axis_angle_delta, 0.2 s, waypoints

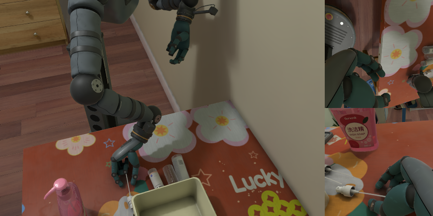R 234 -462 693, 31 -62 -72, -90 -43 -2, 11, tips 15 29 125, 15 66 125, 6 44 71, -10 41 62, -22 40 57. L 272 -46 886, -23 -96 -14, -17 -10 98, 30, tips 15 -25 124, 23 -69 125, 6 -69 125, -10 -40 66, -21 -39 60. Camera 454 -851 1490, -18 66 -73, 96 27 0

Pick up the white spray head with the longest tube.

right position: 0.2 -0.2 0.2; gripper: 1.5; thumb: 0.0 -0.2 0.0; index: 0.0 0.4 -0.1; middle: 0.0 0.0 0.3; ring: 0.0 -0.1 0.3; little: 0.1 -0.1 0.2
left position: 0.0 0.0 0.0; gripper: 2.9; thumb: 0.0 0.0 0.0; index: 0.0 0.0 0.1; middle: 0.0 0.0 0.0; ring: 0.0 0.0 0.0; little: 0.0 0.0 0.0
